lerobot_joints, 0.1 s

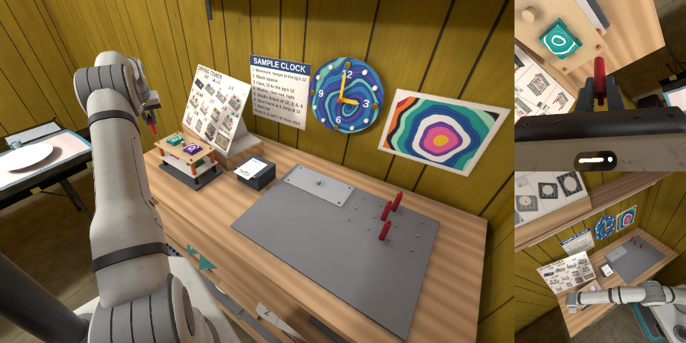R joints -72 53 51 0 56 -1, 303 749 231, 10 32 -94, -96 29 0, 16. Torso joints 557. Camera 114 -206 660, 46 63 -63, 79 -61 -4
{"j1.pos": -72.0, "j2.pos": 53.4, "j3.pos": 50.7, "j4.pos": 0.2, "j5.pos": 55.9, "j6.pos": -1.4, "grip.pos": 15, "t1.pos": 556.9}

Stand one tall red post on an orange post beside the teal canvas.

{"j1.pos": -71.9, "j2.pos": 53.5, "j3.pos": 51.4, "j4.pos": 0.3, "j5.pos": 55.2, "j6.pos": -1.5, "grip.pos": 0, "t1.pos": 556.9}
